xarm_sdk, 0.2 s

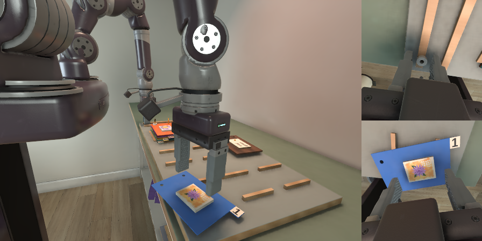R 309 -266 84, 1 0 -100, 30 -95 0, 75. L 303 306 38, 0 0 -100, 0 -100 0, 31. Base. Camera 185 -514 261, 33 91 -26, 94 -34 3
right.set_servo_cartesian([309.1, -266.3, 83.7, 179.9, -0.5, 17.4])
right.set_gripper_position(676)
left.set_servo_cartesian([302.8, 306.3, 37.8, -179.9, 0.2, -0.1])
left.set_gripper_position(284)
base.move(0.0, 0.0, 0.0)

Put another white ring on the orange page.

right.set_servo_cartesian([309.2, -266.3, 83.6, 179.9, -0.5, 17.4])
left.set_servo_cartesian([303.3, 305.7, 37.9, -180.0, 0.2, -0.1])
left.set_gripper_position(100)
base.move(0.1, -0.1, 0.0)
